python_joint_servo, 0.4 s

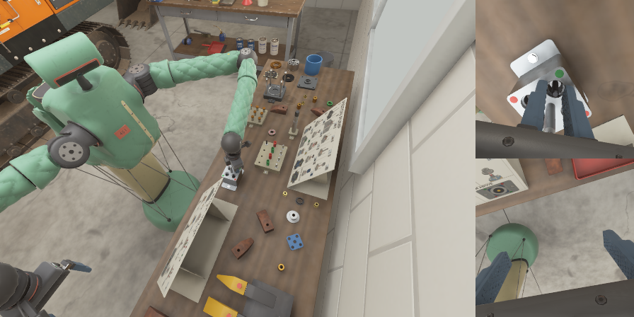R joints 27 103 -8 120 -70 101 -153, 507 -580 359, 0 0 -100, 0 -100 0, 110. L joints 92 39 -97 117 88 -84 126, 664 72 84, 0 1 -100, 75 -67 0, 19. Torso joints 653. Base. Camera 968 -386 984, -30 48 -83, 90 42 -8
right.servo_j([0.478, 1.799, -0.139, 2.086, -1.218, 1.761, -2.662])
right.gripper.move(0.110)
left.servo_j([1.601, 0.675, -1.697, 2.036, 1.534, -1.465, 2.204])
left.gripper.move(0.019)
torso.move(0.653)
base.move(0.000, 0.000, 0.000)

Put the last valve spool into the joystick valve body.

right.servo_j([0.477, 1.799, -0.138, 2.087, -1.218, 1.761, -2.661])
left.servo_j([1.629, 0.719, -1.668, 2.038, 1.574, -1.499, 2.160])
